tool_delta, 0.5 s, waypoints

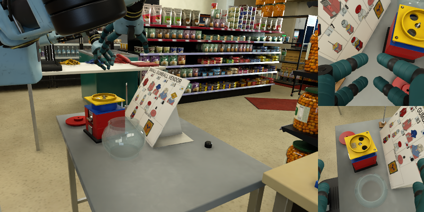R -108 36 757, -22 67 71, 95 0 30, 112, tips 19 -70 129, 19 69 130, -19 69 130, -19 -70 129. L -248 157 1157, 46 80 -39, -63 -1 -77, 10, tips 19 15 129, 19 -11 128, -19 -12 128, -19 11 128. Base. Camera 432, 1 30 96, 100 -3 0

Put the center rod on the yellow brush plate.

R499500500500501500500i500500500 L452356557498427508513t500505502i500491503m500491503r500509503 B500500500
